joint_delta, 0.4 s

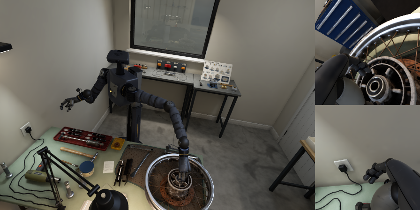R joints 26 17 -43 133 -22 -102 115, 518 -100 254, 71 41 -57, 50 -87 0, 47, tips 15 16 124, 24 77 125, 6 78 125, -10 40 66, -21 39 60. L joints 86 117 -108 56 113 -34 -24, 125 889 161, -5 10 -99, -68 -73 -4, 63, tips 15 -8 124, 24 -85 125, 7 -86 125, -10 -40 66, -22 -39 60. Torso joints 693. Base. Camera 786 1260 1157, -59 -60 -54, -75 65 11

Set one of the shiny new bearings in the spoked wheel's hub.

R500500500499500500500500t500500500i500500500r500500500l500500500 L344495550551436549772501t500500500i500500500m500500500r500500499l500500500 B500500500
